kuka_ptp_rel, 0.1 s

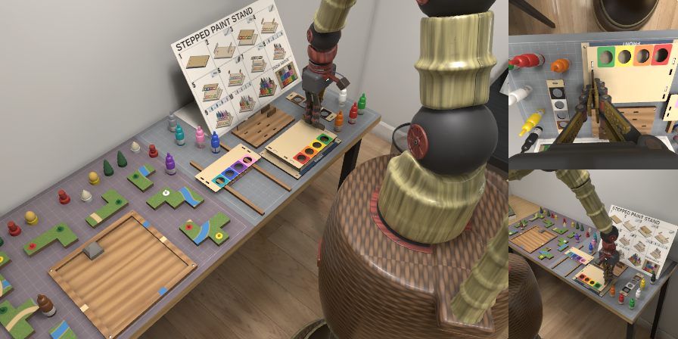R joints 64 27 42 86 0 25 -34, 265 -482 852, 0 1 -100, 50 86 0, 3. Torso joints 317. Base. Camera 229 581 1722, 14 -68 -72, -98 -20 0

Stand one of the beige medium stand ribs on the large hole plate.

GRIP(17.9)
